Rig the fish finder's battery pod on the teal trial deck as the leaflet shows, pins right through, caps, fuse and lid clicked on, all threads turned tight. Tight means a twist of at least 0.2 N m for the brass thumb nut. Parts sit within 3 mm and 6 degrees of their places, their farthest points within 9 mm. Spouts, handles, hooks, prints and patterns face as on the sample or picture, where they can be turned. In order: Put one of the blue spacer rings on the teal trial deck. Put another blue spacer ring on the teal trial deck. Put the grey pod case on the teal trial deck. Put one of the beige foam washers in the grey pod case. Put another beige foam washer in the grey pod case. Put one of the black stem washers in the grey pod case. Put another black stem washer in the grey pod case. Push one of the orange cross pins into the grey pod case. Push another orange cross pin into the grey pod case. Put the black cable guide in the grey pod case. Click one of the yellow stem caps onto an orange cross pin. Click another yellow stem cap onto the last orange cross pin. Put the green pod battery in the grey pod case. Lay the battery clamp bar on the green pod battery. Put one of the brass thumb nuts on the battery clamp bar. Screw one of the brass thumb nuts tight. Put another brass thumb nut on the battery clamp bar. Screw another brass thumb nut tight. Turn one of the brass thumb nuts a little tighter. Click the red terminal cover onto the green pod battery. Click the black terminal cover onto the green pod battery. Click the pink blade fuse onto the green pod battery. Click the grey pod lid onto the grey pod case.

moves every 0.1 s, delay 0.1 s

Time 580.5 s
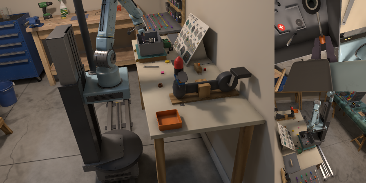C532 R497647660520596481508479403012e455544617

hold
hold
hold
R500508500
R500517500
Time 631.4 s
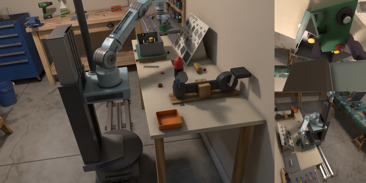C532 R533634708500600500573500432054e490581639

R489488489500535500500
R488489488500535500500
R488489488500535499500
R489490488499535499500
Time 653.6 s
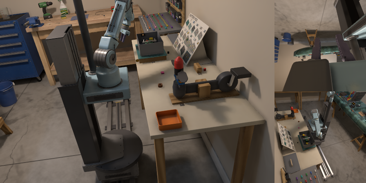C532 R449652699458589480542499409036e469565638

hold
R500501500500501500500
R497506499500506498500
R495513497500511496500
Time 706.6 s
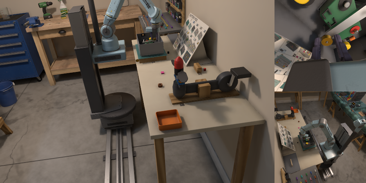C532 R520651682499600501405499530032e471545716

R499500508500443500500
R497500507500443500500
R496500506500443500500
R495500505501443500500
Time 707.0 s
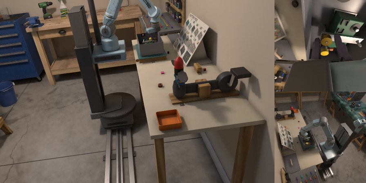C532 R520651685499600500417499445032e468544712

R494500505501442500500
R493500503500443499500
R493500501500443499500
R492500500500443500500
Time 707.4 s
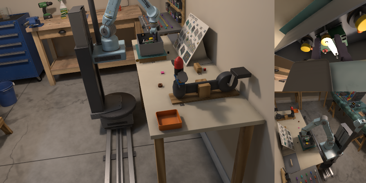C532 R517651687499600500490500401032e464542707

R493499498500446500500
R494499497501445500500
R494500495501445500500
R495501494500447500500e491501483
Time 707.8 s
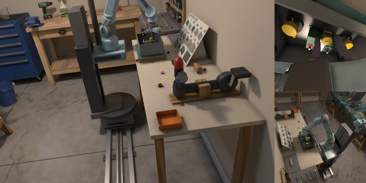C532 R514651686499600500575501434032e459542701

R497500494500448499500
R500500493500447499500
R501500494500450500500
R501500496501468500500
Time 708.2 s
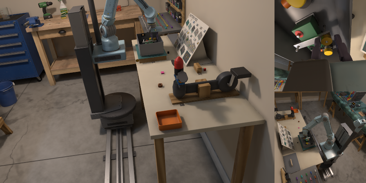C532 R513651683500600500600500498032e456542695

R500500498501489500500
R500500500500499500500
hold
R500500501500504500467
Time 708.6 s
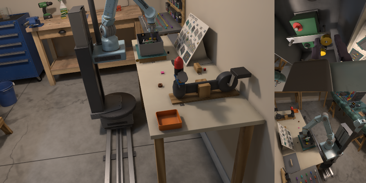C532 R513651683500600500598500517032e455543692

R501500503500523500500
R502501505500544500500
R502501506500553500500
R503500505500554501500
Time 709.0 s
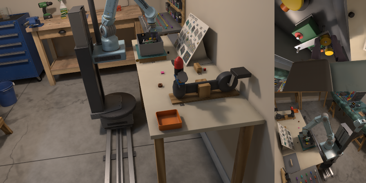C532 R514651684500600500596500473025e457543695

R504500505500554501500
R505500504499555501500
R505500503500555501500
R506500502500554500500
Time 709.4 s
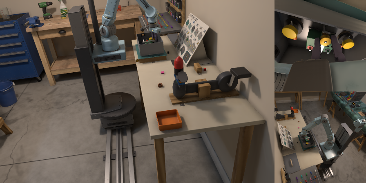C532 R515651686499600500545500411024e460542702

R506500500500555500500
R506500499500556501500
R506500498500557501500
R505500497500557500500
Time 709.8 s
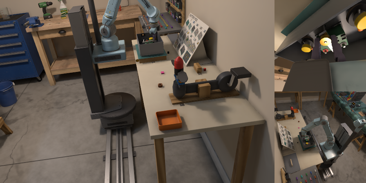C532 R518651686499600500462500407024e464542707

R505500496499557501500
R504500495500558501500
R502500494500556500500
R501500494499556501500
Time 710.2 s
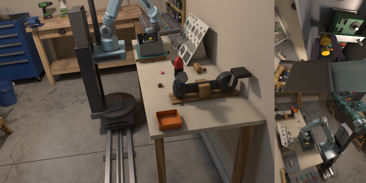C532 R520651684499600501402499480024e469544714

R500500494500556501500
R498500494500557501500
R497500495500558501500e506503510
R496500495500558501500
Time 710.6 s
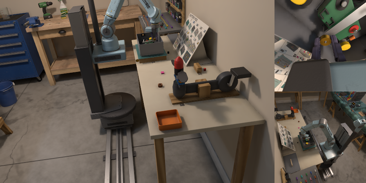C532 R519651681500600500415500553024e471545717

R495500497500556501500
R495500498500556501500
R494500499500557501500
R494501500500557501500
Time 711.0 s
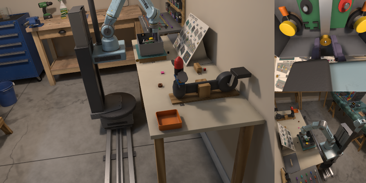C532 R517651680500600500486500599024e474546723

R494501502501557501500
R495501503500557501500
R496501504500557501500
R496501505500557500500
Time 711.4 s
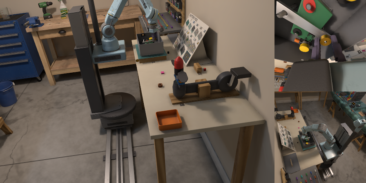C532 R515651681500600500567500574024e478549733

R498500504500542500500e508508518
R500500502500518500500
hold
hold
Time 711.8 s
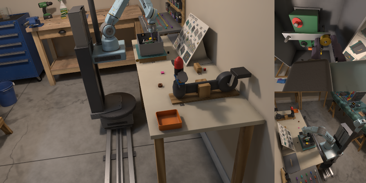C532 R514651682500600500594500533024e481552740

R501500500500499500510
R501500500500499500508
hold
hold
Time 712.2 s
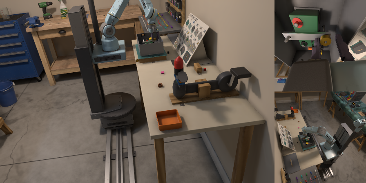C532 R514651682500600500594500533033e481552740

R501500500500493500500
R501500497500472500500
R502500494500451500500
R504500493501442499500
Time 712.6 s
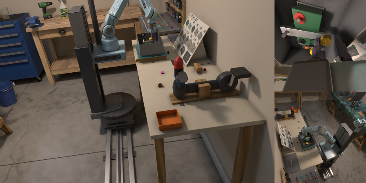C532 R514651681499600499582501558032e480551738

R506500495501442499500
R507500497500441500500
R508500499500442500500
R508500501500443500500
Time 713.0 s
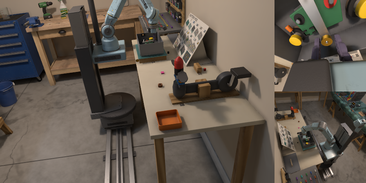C532 R516651679499600500506500600032e476547727

R507500502500442500500
R506500504501442500500
R505499505501443500500
R504500506501442499500e491497483
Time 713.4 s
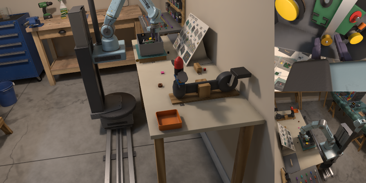C532 R519651680499600500426499568032e473546720

R503500507500443499500e492497484
R501500507500443500500
R500500508500442500500
R498500507500442500500
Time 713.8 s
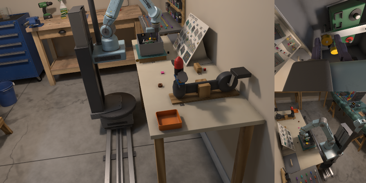C532 R521651684499600500401499486032e470544714

R496500507500442500500
R495500506500442500500
R494500504501443500500
R493500503501444500500
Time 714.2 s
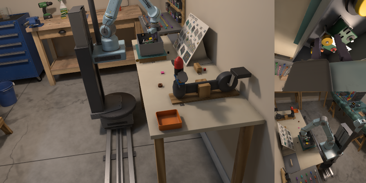C532 R519651686499600500449499414032e466543709

R493500502500445499500
R492500500500446499500
R492500498500445500500
R494500496500445500500
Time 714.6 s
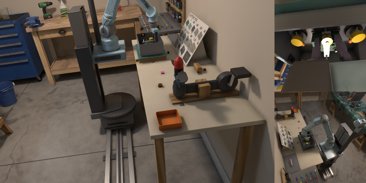C532 R516651687499600500531500405032e462542704

R495500495500445500500
R496500494500446500500
R498500494501448500500
R499500495501462500500
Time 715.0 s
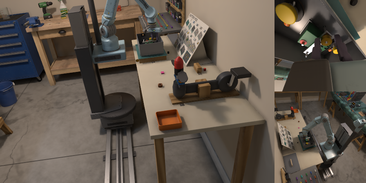C532 R514651685499600500591500459032e458542699

R500500497500483499500
hold
R500500500500500500500
hold
R500500500500500500467
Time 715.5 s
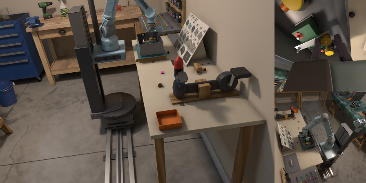C532 R513651684500600500598500483032e457542696

R501500502500515500500
R503500504500538500500
R504500505500551500500e506500510
R505500505500555500500
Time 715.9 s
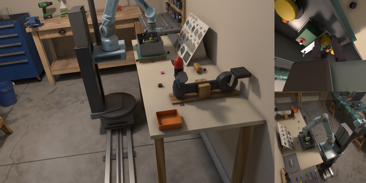C532 R514651685500600500586500449025e458542698

R506500504500556501500
R506500503500556501500
R507500502500556500500
R507500500500556500500
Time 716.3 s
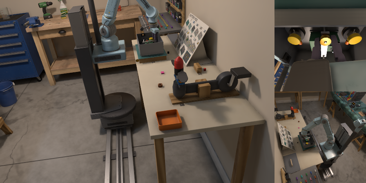C532 R516651686499600500518500402024e461542703

R507500499500556500500
R506500498500557500500
R506500497500558501500
R505500495500559501500
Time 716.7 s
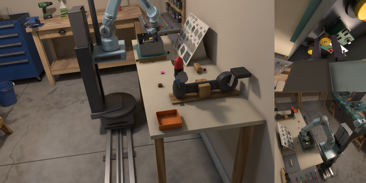C532 R519651685499600500429499430024e466543710

R504500495500557500500
R502500494499558501500
R501500494499558501500
R499500494500558501500
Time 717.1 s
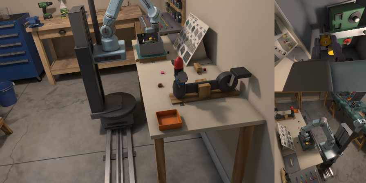C532 R520651683499600500401499510024e470544715

R498500494500558501500
R497500495500557501500
R496500496500558501500
R495500497500558501500
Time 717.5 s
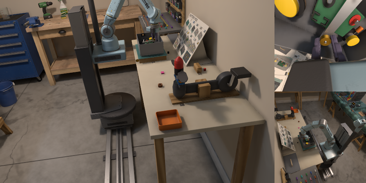C532 R519651681500600500436500577024e472545719

R494500498500558501500
R494500500500558501500e506504515
R494500501500559501500e507505517
R494500503501558501500
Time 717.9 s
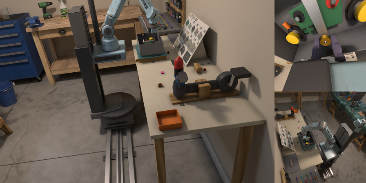C532 R516651680500600500519500598024e475547726

R495500504500558500500
R496500505500558500500
R497500505500551500500
R499500503500528500500
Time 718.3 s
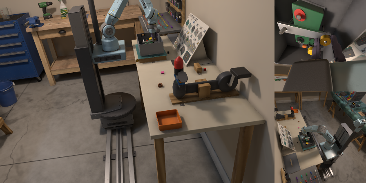C532 R514651681500600500588500548024e480550736

hold
hold
R501500501500499500510
R501500501500499500508
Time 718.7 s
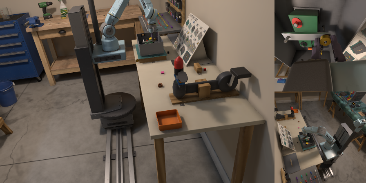C532 R514651682500600499594500533024e481552740

hold
R501500501
hold
R501500499500481500500
R501500495501457500500
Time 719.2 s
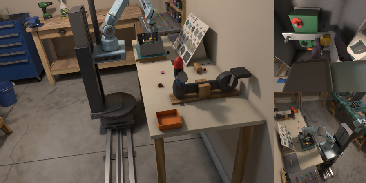C532 R514651682500600499593501536032e481551739

R503500493501445500500
R506500494500441500500
R507500497500442499500
R507500498501442499500
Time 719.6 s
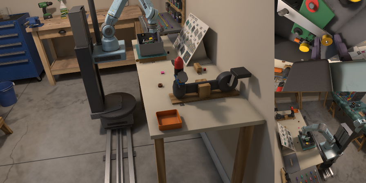C532 R515651680499600500536501593032e476547728

R507500500501442500500e491495477
R508500502500443500500
R507500503500442500500
R506500505500443500500
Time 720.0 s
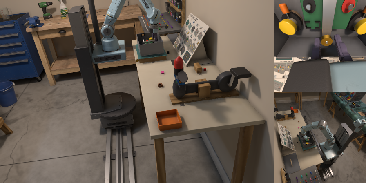C532 R518652680499600500460499592032e474546721

R505500506500442500500
R503500507501442500500
R501500507501443500500
R500500507500442499500
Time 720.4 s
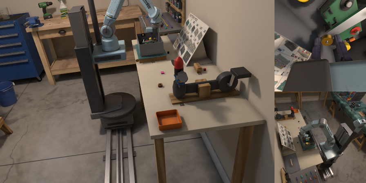C532 R520652682499600500404499527032e471545716

R499500508500441499500
R497500507500443500500
R495500506500442500500
R494500505500442500500
